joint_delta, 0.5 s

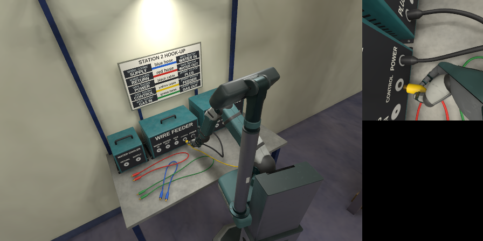R joints -22 45 114 -15 135, 603 238 929, 58 70 -40, 12 -57 -82, 8, tips 16 31 124, 15 63 125, 6 45 62. Torso joints 722. Base. Camera -477 459 1977, 79 -13 -59, -24 -97 -10

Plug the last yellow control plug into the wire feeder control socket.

R501514474523521492t502515495i503483494m500500499 B500500500
